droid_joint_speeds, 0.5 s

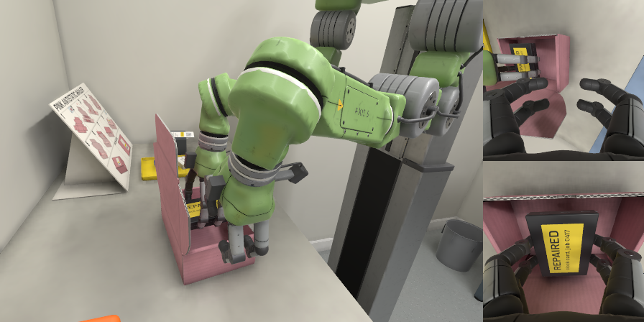R joints -37 17 55 27 33 -112 -27, 536 130 77, 13 2 -99, -19 98 0, 83, tips 19 -49 146, 18 49 146, -18 49 147, -18 -49 147. L joints 26 -3 88 18 80 -141 -46, 516 301 150, 6 -43 -90, -14 89 -43, 43, tips 19 30 130, 18 -29 130, -18 -29 131, -18 29 131. Torso joints 758. Base. Camera 598 630 410, -26 -89 -39, -97 25 7

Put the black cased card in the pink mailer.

[-0.02, 0.07, -0.28, -0.02, -0.16, 0.32, -0.12, 0.46, 0.000, 0.000, 0.000, 0.000, 0.000, 0.000, 0.000, 0.000, 0.000, 0.000, 0.000, 0.000, 0.00, 0.00, 0.00, 0.00, 0.00, 0.00, 0.00, 0.66, 0.000, 0.000, 0.000, 0.000, 0.000, 0.000, 0.000, 0.000, 0.000, 0.000, 0.000, 0.000, 0.000, 0.000, 0.000, 0.000]
